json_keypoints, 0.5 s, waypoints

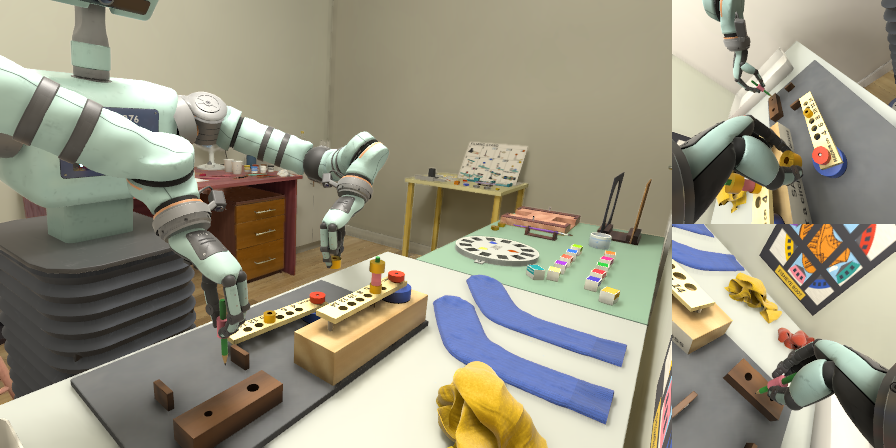R 569 -117 125, 0 2 -100, 100 -9 -1, 9, tips 13 28 104, 20 50 105, 5 50 105. L 534 158 124, 0 0 -100, -19 98 0, 11, tips 13 -23 104, 13 -55 105, 6 -38 53. Camera 923 -402 369, -55 80 -25, 82 58 4
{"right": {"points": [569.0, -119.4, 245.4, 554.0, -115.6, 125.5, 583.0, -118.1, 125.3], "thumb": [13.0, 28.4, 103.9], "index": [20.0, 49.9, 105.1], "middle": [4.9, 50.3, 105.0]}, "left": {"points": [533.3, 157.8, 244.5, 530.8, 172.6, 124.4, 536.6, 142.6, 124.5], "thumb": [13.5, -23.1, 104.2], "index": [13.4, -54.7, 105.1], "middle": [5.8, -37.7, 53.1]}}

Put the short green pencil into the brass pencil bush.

{"right": {"points": [519.5, -13.1, 256.0, 508.9, -11.3, 136.1, 528.8, -12.9, 136.0], "thumb": [13.1, 37.0, 101.4], "index": [19.0, 44.8, 103.2], "middle": [4.9, 45.4, 103.1]}, "left": {"points": [526.8, 154.7, 263.4, 524.4, 163.4, 143.3, 529.5, 144.0, 143.4], "thumb": [14.6, -33.6, 101.3], "index": [14.6, -44.8, 102.1], "middle": [5.8, -37.2, 53.3]}}
